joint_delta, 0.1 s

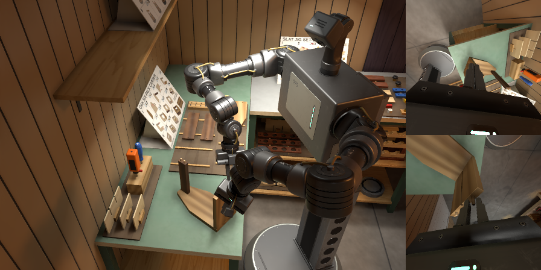R joints 85 11 -92 117 -69 -15 -70, 406 32 235, 6 37 -93, -99 13 -1, 14. L joints 115 41 -120 122 -54 0 30, 499 223 307, 20 -23 -95, 63 -72 31, 0. Torso joints 906. Base. Camera 745 919 1264, -19 -74 -65, -96 27 -3

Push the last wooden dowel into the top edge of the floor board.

R513496509503493514513500 L499500500499500500498505 B500500500
